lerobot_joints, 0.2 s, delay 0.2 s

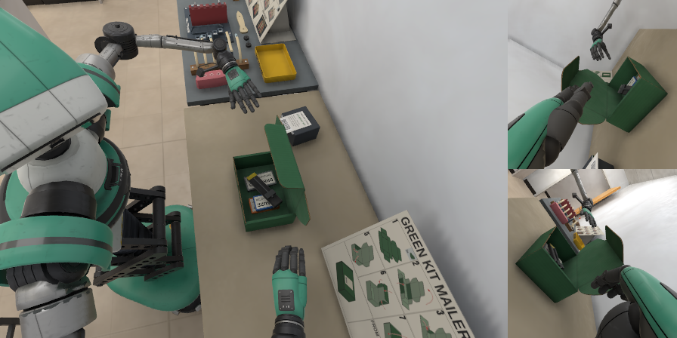R joints 30 70 -19 92 136 -65 -98, 514 -295 945, 41 43 -80, 0 88 47, 88, tips 15 -4 124, 21 99 126, 4 98 126, -12 99 121, -28 99 105. L joints 63 80 -62 93 153 -57 -108, 515 283 943, 41 -43 -80, 1 88 -47, 29, tips 55 -104 75, 27 -143 97, 4 -153 102, -17 -142 101, -40 -123 85. Torso joints 219. Base. Camera 392 -381 1645, 12 49 -86, 98 -20 2
{"right_j1.pos": 29.8, "right_j2.pos": 70.3, "right_j3.pos": -18.6, "right_j4.pos": 92.2, "right_j5.pos": 136.2, "right_j6.pos": -64.9, "right_j7.pos": -97.7, "right_grip.pos": 92, "right_thumb_x.pos": 14.8, "right_thumb_y.pos": -4.5, "right_thumb_z.pos": 124.2, "right_index_x.pos": 21.3, "right_index_y.pos": 98.8, "right_index_z.pos": 125.7, "right_middle_x.pos": 4.3, "right_middle_y.pos": 98.3, "right_middle_z.pos": 125.6, "right_ring_x.pos": -12.2, "right_ring_y.pos": 98.8, "right_ring_z.pos": 121.3, "right_little_x.pos": -28.2, "right_little_y.pos": 99.2, "right_little_z.pos": 105.1, "left_j1.pos": 62.6, "left_j2.pos": 79.5, "left_j3.pos": -61.6, "left_j4.pos": 93.1, "left_j5.pos": 152.9, "left_j6.pos": -57.0, "left_j7.pos": -107.6, "left_grip.pos": 31, "left_thumb_x.pos": 55.2, "left_thumb_y.pos": -103.9, "left_thumb_z.pos": 74.7, "left_index_x.pos": 27.0, "left_index_y.pos": -143.4, "left_index_z.pos": 97.1, "left_middle_x.pos": 4.5, "left_middle_y.pos": -153.4, "left_middle_z.pos": 102.3, "left_ring_x.pos": -17.3, "left_ring_y.pos": -142.2, "left_ring_z.pos": 101.0, "left_little_x.pos": -39.6, "left_little_y.pos": -123.0, "left_little_z.pos": 85.2, "t1.pos": 219.2, "forward.pos": 0.0, "left.pos": 0.0, "turn_left.pos": 0.0}

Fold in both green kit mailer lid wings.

{"right_j1.pos": 29.8, "right_j2.pos": 70.3, "right_j3.pos": -18.7, "right_j4.pos": 92.1, "right_j5.pos": 136.2, "right_j6.pos": -64.9, "right_j7.pos": -97.7, "right_grip.pos": 92, "right_thumb_x.pos": 14.8, "right_thumb_y.pos": -4.5, "right_thumb_z.pos": 124.2, "right_index_x.pos": 21.2, "right_index_y.pos": 98.8, "right_index_z.pos": 125.8, "right_middle_x.pos": 4.3, "right_middle_y.pos": 98.5, "right_middle_z.pos": 125.6, "right_ring_x.pos": -12.1, "right_ring_y.pos": 99.0, "right_ring_z.pos": 121.3, "right_little_x.pos": -28.2, "right_little_y.pos": 99.2, "right_little_z.pos": 105.4, "left_j1.pos": 62.6, "left_j2.pos": 79.5, "left_j3.pos": -61.6, "left_j4.pos": 93.1, "left_j5.pos": 152.9, "left_j6.pos": -57.0, "left_j7.pos": -107.6, "left_grip.pos": 78, "left_thumb_x.pos": 52.8, "left_thumb_y.pos": -15.1, "left_thumb_z.pos": 123.4, "left_index_x.pos": 21.8, "left_index_y.pos": -111.0, "left_index_z.pos": 121.4, "left_middle_x.pos": 4.5, "left_middle_y.pos": -114.5, "left_middle_z.pos": 124.1, "left_ring_x.pos": -13.2, "left_ring_y.pos": -117.3, "left_ring_z.pos": 118.0, "left_little_x.pos": -33.6, "left_little_y.pos": -115.7, "left_little_z.pos": 93.5, "t1.pos": 219.2, "forward.pos": 0.0, "left.pos": 0.0, "turn_left.pos": 0.0}
